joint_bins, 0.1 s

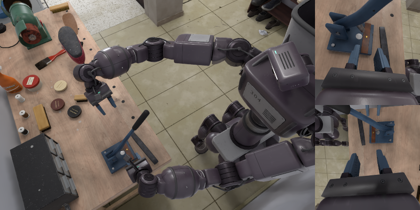R joints 77 59 -36 62 -72 102 -77, 733 -325 1119, -10 57 -81, 98 18 1, 44. L joints 65 -4 0 59 53 -83 118, 736 -120 954, 2 -82 -57, -100 -3 0, 38. Torso joints 204. Camera 734 148 1876, -22 -44 -87, -87 49 -3

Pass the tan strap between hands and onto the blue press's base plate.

128 128 128 128 128 128 128 119 125 131 129 139 129 121 132 103 128
